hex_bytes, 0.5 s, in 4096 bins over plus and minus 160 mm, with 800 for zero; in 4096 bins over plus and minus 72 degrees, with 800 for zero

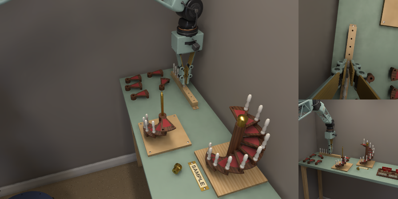R 140 576 857, 0 100 0, -97 0 -25, 8. Base. Camera 652, -4 63 78, 100 7 0

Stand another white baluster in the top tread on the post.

80D80B64D800800800FFB800800800
